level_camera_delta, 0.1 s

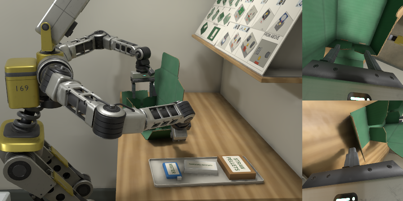R 106 525 1174, -8 72 69, -13 -70 71, 0. L -26 483 1547, 2 100 0, -96 2 -29, 75. Base. Camera 1356, 1 31 95, 100 -3 0

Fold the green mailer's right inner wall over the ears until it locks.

R495519520508506505500 L499513501499500502501 B500500500
